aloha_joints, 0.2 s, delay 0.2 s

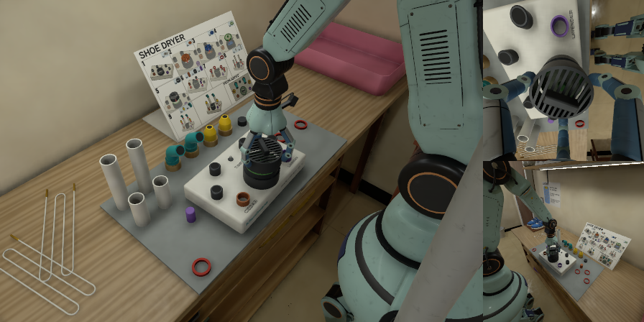R joints 2 13 129 0 32 -143, 358 -12 155, 0 0 -100, -78 63 0, 90, tips 0 -56 147, 44 25 146, -46 26 147. Torso joints 306. Base. Camera 2 531 756, 44 -56 -70, -78 -62 1
[0.029, 0.224, 2.253, -0.002, 0.566, -2.489, 0.64, 0.000, -0.056, 0.147, 0.044, 0.025, 0.146, -0.046, 0.026, 0.147, 0.306, 0.000, 0.000, 0.000]

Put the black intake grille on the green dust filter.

[0.028, 0.239, 2.253, -0.002, 0.551, -2.486, 0.53, 0.000, -0.036, 0.145, 0.018, 0.011, 0.141, -0.020, 0.011, 0.142, 0.306, 0.000, 0.000, 0.000]
